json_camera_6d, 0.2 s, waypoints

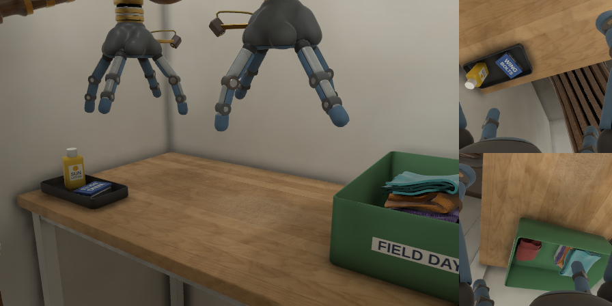R 86 -67 653, 3 96 29, 90 -16 42, 195, tips 0 -110 179, 146 0 158, 0 110 179, -146 0 158. L -212 -104 866, 0 97 25, 99 4 -16, 195, tips 0 110 178, 146 0 157, 0 -110 179, -146 0 158. Base. Camera 339, 0 -97 -25
{"right": {"position": [0.086, -0.067, 0.653], "rotation": [-0.444, -0.248, 0.861, 0.896, -0.156, 0.417], "gripper": 0.195, "thumb": [0.000, -0.110, 0.179], "index": [0.146, 0.000, 0.158], "middle": [0.000, 0.110, 0.179], "ring": [-0.146, 0.000, 0.158]}, "left": {"position": [-0.212, -0.104, 0.866], "rotation": [0.161, -0.242, 0.957, 0.987, 0.040, -0.156], "gripper": 0.195, "thumb": [0.000, 0.110, 0.178], "index": [0.146, 0.000, 0.157], "middle": [0.000, -0.110, 0.179], "ring": [-0.146, 0.000, 0.158]}, "base": [0.000, 0.000, 0.000]}

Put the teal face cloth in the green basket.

{"done": true}
